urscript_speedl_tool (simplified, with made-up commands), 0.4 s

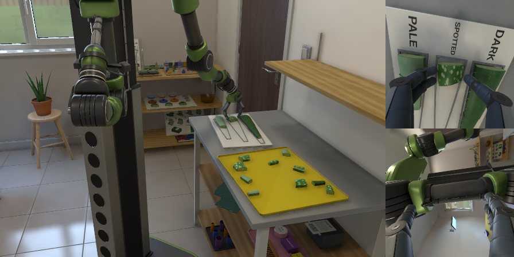R -249 157 918, -10 -14 98, -6 99 14, 126, tips 0 -75 146, 12 74 147, -12 74 147. L 233 690 1806, -1 100 0, 98 1 19, 50, tips 0 35 145, 12 -31 146, -12 -33 147. Base. Camera 1530, 0 39 92, 100 0 0

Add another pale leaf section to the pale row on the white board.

right: speedl(in_tool([-0.001, 0.000, -0.001, 0.00, 0.00, 0.00]), a=5)
right: rq_move(0)
right: set_thumb([0.000, 0.000, 0.000])
right: set_index([0.000, 0.000, 0.000])
right: set_middle([0.000, 0.000, 0.000])
left: speedl(in_tool([-0.204, 0.058, -0.054, 0.00, 0.00, 0.13]), a=5)
left: rq_move(168)
left: set_thumb([0.000, -0.028, 0.000])
left: set_index([0.000, 0.019, -0.001])
left: set_middle([0.000, 0.017, 0.000])
set_base([0.000, 0.000, 0.000])
